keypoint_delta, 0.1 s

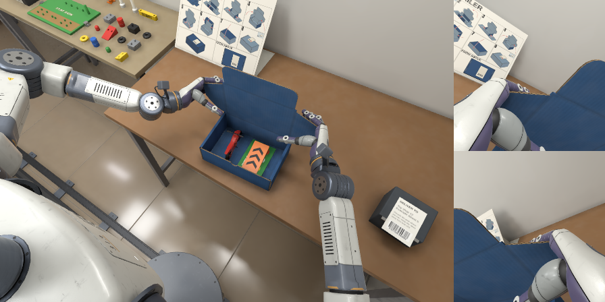R 165 633 447, -65 34 68, 70 -8 71, 96, tips 15 -12 123, 21 104 125, 4 106 125, -12 107 122, -28 104 102. L -41 628 562, 93 32 -18, -22 9 -97, 96, tips 16 12 123, 21 -104 125, 4 -106 125, -12 -107 122, -28 -104 102. Base. Camera 1588, -4 86 50, 100 5 0

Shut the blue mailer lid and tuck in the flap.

R478501492512498526529497507t500500500i500502499m500500500r500499500l500500500 L503502478517500527490500523t500500500i500498500m500500500r500500500l500500500 B500500500
